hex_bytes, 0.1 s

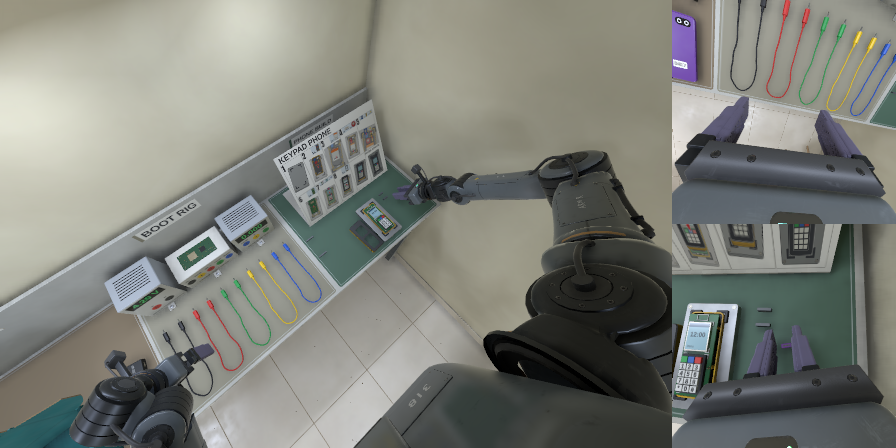R 252 855 518, -51 77 39, 61 0 79, 24. L -342 663 -70, 0 99 16, 71 -11 70, 94. Base. Head -40 66. Camera 890, 0 91 41, 100 0 0

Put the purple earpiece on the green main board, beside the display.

7E27FD834800800800BE6800800800800800800000800800800800800
